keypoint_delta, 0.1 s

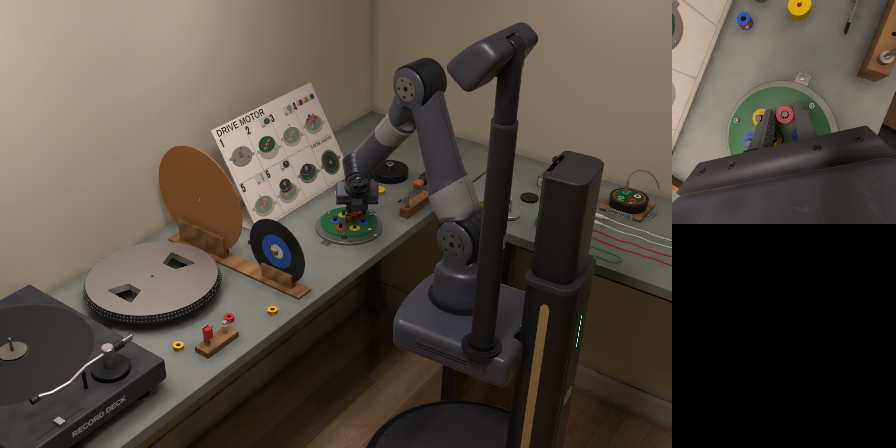R 54 1220 2111, 1 84 54, 100 -1 -1, 29. Base. Camera 1261, 0 51 86, 100 0 0

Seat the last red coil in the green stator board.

R501494499499501500499501500 B500500500
